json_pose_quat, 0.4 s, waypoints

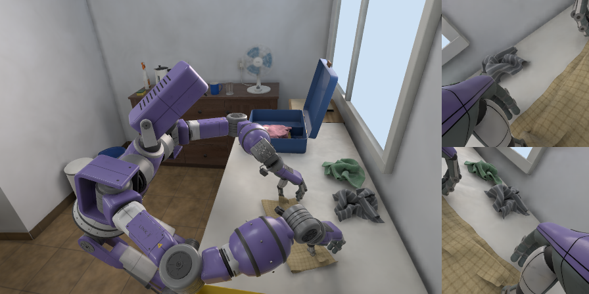R 683 -126 35, 1 10 -100, 79 61 7, 40, tips 15 19 125, 21 75 126, 4 75 125, -13 75 122. L 600 98 30, 0 0 -100, -100 -8 0, 41, tips 15 -19 124, 21 -75 125, 4 -75 125, -13 -75 122. Base. Camera 555 -680 690, -23 84 -49, 97 22 -7
{"right": {"position": [0.683, -0.126, 0.035], "rotation": [0.017, -0.437, -0.898, -0.045], "gripper": 0.040, "thumb": [0.015, 0.019, 0.125], "index": [0.021, 0.075, 0.126], "middle": [0.004, 0.075, 0.125], "ring": [-0.013, 0.075, 0.122]}, "left": {"position": [0.600, 0.098, 0.030], "rotation": [0.000, 0.736, -0.677, 0.000], "gripper": 0.041, "thumb": [0.015, -0.019, 0.124], "index": [0.021, -0.075, 0.125], "middle": [0.004, -0.075, 0.125], "ring": [-0.013, -0.075, 0.122]}, "base": [0.000, 0.000, 0.000]}

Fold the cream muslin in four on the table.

{"right": {"position": [0.701, -0.120, 0.083], "rotation": [0.016, -0.442, -0.896, -0.035], "thumb": [0.015, 0.020, 0.125], "ring": [-0.012, 0.075, 0.121]}, "left": {"position": [0.612, 0.108, 0.078], "rotation": [0.003, 0.706, -0.708, -0.007], "index": [0.021, -0.076, 0.125], "ring": [-0.012, -0.075, 0.122]}}
